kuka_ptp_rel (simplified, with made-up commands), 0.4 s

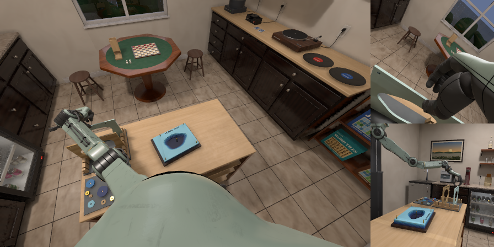R joints -43 48 49 -25 -59 36, 712 513 247, 13 3 -99, 97 22 13, 27, tips 19 33 148, 31 79 150, 8 79 149, -13 49 79. Torso joints 783. Base. Camera 103 -11 954, 59 -9 -80, -15 -99 0

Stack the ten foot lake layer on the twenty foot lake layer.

PTP_REL {A1 0.06, A2 -0.11, A3 -1.54, A4 -0.39, A5 1.53, A6 0.75}
GRIP(18.2)
SET_thumb({thumb_x -0.2, thumb_y 4.5, thumb_z -0.1})
SET_index({index_x 0.0, index_y -4.2, index_z -0.2})
SET_middle({middle_x 0.0, middle_y -5.0, middle_z -0.2})
